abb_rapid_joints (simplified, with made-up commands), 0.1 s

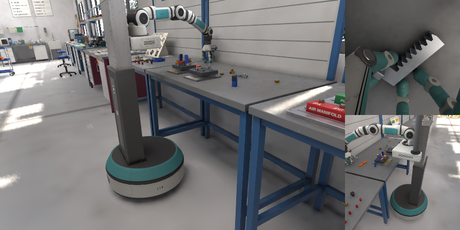R joints -19 78 40 0 62 -118, 751 241 835, 0 0 -100, -73 68 0, 32, tips 0 -24 147, 112 -37 129, 14 19 147, -15 20 147, -42 -14 146. Torso joints 741. Base. Camera -427 -1573 1150, 37 86 -35, 91 -42 -6
MoveAbsJ [-19.2,78.0,39.9,0.0,61.9,-117.8], v10, fine, tool0;
g_MoveTo 32.3;
Set_thumb [0.0,-23.6,147.4];
Set_index [112.1,-36.7,128.8];
Set_middle [13.9,19.5,146.9];
Set_ring [-14.6,20.3,146.9];
Set_little [-42.2,-14.1,146.5];
Set_torso [741.0];
Set_base [0.0,0.0,0.0];

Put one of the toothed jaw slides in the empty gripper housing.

MoveAbsJ [-19.2,78.2,40.0,0.1,61.8,-117.9], v30, fine, tool0;
g_MoveTo 26.8;
Set_thumb [0.0,-18.5,146.9];
Set_middle [12.0,17.0,146.9];
Set_ring [-13.9,19.5,146.8];
Set_little [-42.7,-14.4,146.8];
Set_base [0.0,0.1,0.0];
